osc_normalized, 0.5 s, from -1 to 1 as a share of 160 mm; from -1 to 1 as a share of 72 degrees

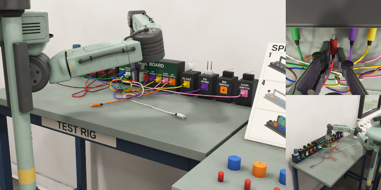R 766 68 61, 7 1 -100, 14 -99 0, 11. Base. Camera -339 -953 394, 72 65 -26, 67 -74 1

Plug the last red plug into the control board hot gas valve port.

[0.114, 0.015, -0.001, 0.000, 0.000, 0.000, 1.00, 0.000, 0.000, 0.000]
